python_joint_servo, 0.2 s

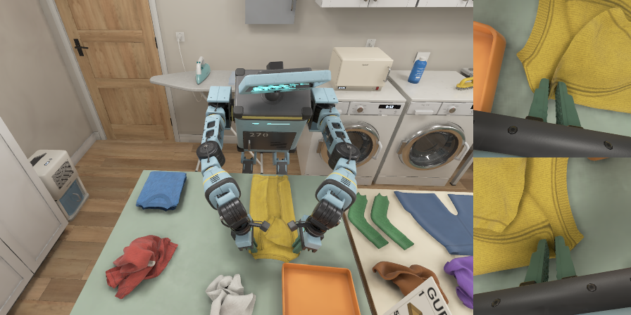R joints 115 4 -73 32 91 -85 -64, 692 -68 18, -1 34 -94, 100 0 -2, 11. L joints 117 9 -83 38 100 -83 -62, 687 83 18, -2 -33 -94, -100 0 2, 11. Torso joints 342. Base. Camera 1244 -86 869, -78 -5 -62, -6 100 -1
right.servo_j([2.009, 0.076, -1.273, 0.557, 1.585, -1.487, -1.117])
right.gripper.move(0.011)
left.servo_j([2.050, 0.152, -1.442, 0.661, 1.737, -1.443, -1.086])
left.gripper.move(0.011)
torso.move(0.342)
base.move(0.000, 0.000, 0.000)

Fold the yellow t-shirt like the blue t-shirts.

right.servo_j([1.993, 0.093, -1.279, 0.603, 1.576, -1.475, -1.093])
right.gripper.move(0.007)
left.servo_j([2.058, 0.167, -1.496, 0.687, 1.785, -1.418, -1.079])
left.gripper.move(0.007)
